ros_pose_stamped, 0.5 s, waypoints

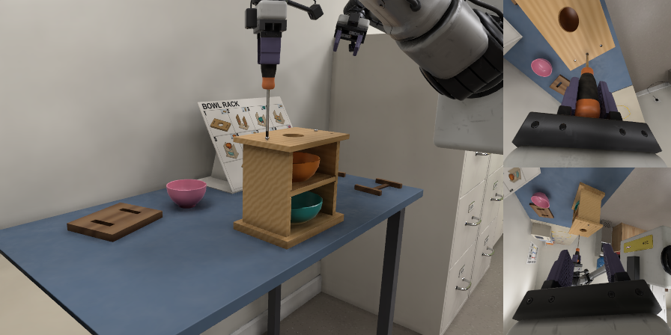R 452 -285 436, -11 67 -74, -90 -38 -21, 50. L 404 208 389, 0 0 -100, -68 73 0, 29. Base. Camera -71 915 368, 57 -79 -24, -81 -59 1
right_pose: {position: {x: 0.4518, y: -0.2848, z: 0.4361}, orientation: {x: -0.796, y: 0.485, z: 0.235, w: 0.275}}
right_gripper: {position: 0.0500}
left_pose: {position: {x: 0.4040, y: 0.2082, z: 0.3889}, orientation: {x: -0.367, y: 0.930, z: -0.001, w: 0.001}}
left_gripper: {position: 0.0288}
base: {forward: 0.0000, left: 0.0000, turn_left: 0.000}

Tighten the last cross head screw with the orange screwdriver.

right_pose: {position: {x: 0.4515, y: -0.2850, z: 0.4359}, orientation: {x: -0.796, y: 0.484, z: 0.235, w: 0.276}}
left_pose: {position: {x: 0.4052, y: 0.2086, z: 0.3848}, orientation: {x: 0.184, y: 0.983, z: -0.002, w: 0.000}}
left_gripper: {position: 0.0000}
base: {forward: -0.0001, left: 0.0000, turn_left: 0.000}
